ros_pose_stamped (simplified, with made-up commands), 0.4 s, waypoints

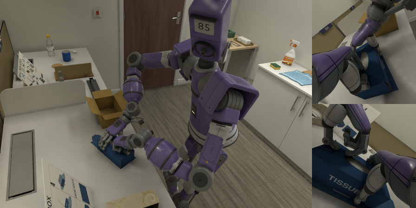R 443 -77 873, 27 15 -95, 83 47 31, 95, tips 10 -4 125, 21 108 122, 4 104 126, -11 108 121. L 404 2 897, 7 -10 -99, -65 75 -12, 5, tips 17 -33 105, 18 -62 108, 6 -43 74, -10 -40 66. Base. Camera 539 805 1769, -28 -77 -57, -95 29 8
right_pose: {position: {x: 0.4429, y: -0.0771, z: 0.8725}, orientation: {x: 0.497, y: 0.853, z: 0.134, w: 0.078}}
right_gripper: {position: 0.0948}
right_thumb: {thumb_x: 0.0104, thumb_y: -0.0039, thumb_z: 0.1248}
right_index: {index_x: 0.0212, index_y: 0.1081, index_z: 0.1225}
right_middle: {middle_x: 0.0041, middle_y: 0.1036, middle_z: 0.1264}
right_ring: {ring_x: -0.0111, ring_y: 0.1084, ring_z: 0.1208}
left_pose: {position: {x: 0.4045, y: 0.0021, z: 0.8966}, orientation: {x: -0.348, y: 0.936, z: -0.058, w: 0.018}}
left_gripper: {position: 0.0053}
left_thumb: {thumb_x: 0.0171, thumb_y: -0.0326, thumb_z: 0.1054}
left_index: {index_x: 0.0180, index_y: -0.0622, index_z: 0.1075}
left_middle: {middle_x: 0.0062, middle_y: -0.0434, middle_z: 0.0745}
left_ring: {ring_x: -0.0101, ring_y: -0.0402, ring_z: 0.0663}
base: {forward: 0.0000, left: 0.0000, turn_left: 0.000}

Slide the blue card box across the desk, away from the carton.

right_pose: {position: {x: 0.4426, y: -0.0768, z: 0.8714}, orientation: {x: 0.496, y: 0.855, z: 0.131, w: 0.077}}
right_gripper: {position: 0.0800}
right_thumb: {thumb_x: 0.0113, thumb_y: 0.0142, thumb_z: 0.1271}
right_index: {index_x: 0.0213, index_y: 0.0934, index_z: 0.1265}
right_middle: {middle_x: 0.0043, middle_y: 0.0969, middle_z: 0.1272}
right_ring: {ring_x: -0.0102, ring_y: 0.1077, ring_z: 0.1206}
left_pose: {position: {x: 0.3947, y: 0.0200, z: 0.9113}, orientation: {x: -0.347, y: 0.934, z: -0.078, w: 0.024}}
left_gripper: {position: 0.0369}
left_thumb: {thumb_x: 0.0153, thumb_y: -0.0112, thumb_z: 0.1092}
left_index: {index_x: 0.0155, index_y: -0.0799, index_z: 0.1096}
left_middle: {middle_x: 0.0061, middle_y: -0.0434, middle_z: 0.0746}
left_ring: {ring_x: -0.0101, ring_y: -0.0407, ring_z: 0.0658}
base: {forward: -0.0001, left: -0.0001, turn_left: 0.000}
